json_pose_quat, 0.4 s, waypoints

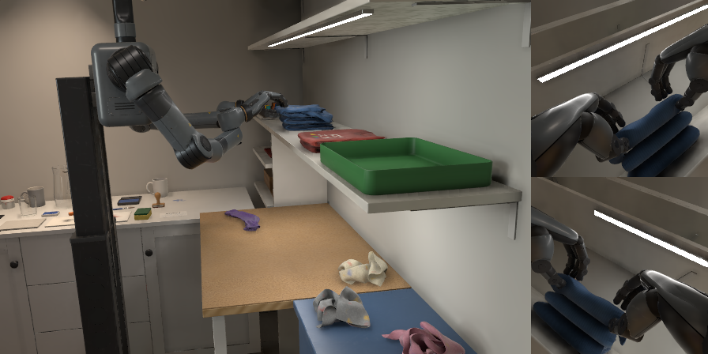R 570 198 1305, 87 28 -41, 39 12 91, 24, tips 17 26 123, 25 67 125, 6 67 124, -14 67 121. L 576 322 1304, 85 -31 -42, -39 16 -91, 17, tips 17 -32 123, 25 -68 124, 6 -65 124, -14 -62 121. Base. Camera 244 -1633 1463, 14 97 -22, 99 -15 -4
{"right": {"position": [0.570, 0.198, 1.305], "rotation": [0.321, 0.494, 0.678, 0.440], "gripper": 0.024, "thumb": [0.017, 0.026, 0.123], "index": [0.025, 0.067, 0.125], "middle": [0.006, 0.067, 0.124], "ring": [-0.014, 0.067, 0.121]}, "left": {"position": [0.576, 0.322, 1.304], "rotation": [0.312, -0.478, 0.695, -0.438], "gripper": 0.017, "thumb": [0.017, -0.032, 0.123], "index": [0.025, -0.068, 0.124], "middle": [0.006, -0.065, 0.124], "ring": [-0.014, -0.062, 0.121]}, "base": [0.000, 0.000, 0.000]}

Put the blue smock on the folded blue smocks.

{"right": {"position": [0.536, 0.201, 1.310], "rotation": [0.311, 0.500, 0.685, 0.430], "index": [0.025, 0.068, 0.125], "middle": [0.006, 0.068, 0.124]}, "left": {"position": [0.541, 0.325, 1.310], "rotation": [0.307, -0.481, 0.697, -0.434], "gripper": 0.024, "thumb": [0.017, -0.026, 0.124], "index": [0.025, -0.067, 0.125], "middle": [0.006, -0.067, 0.125], "ring": [-0.015, -0.068, 0.121]}}
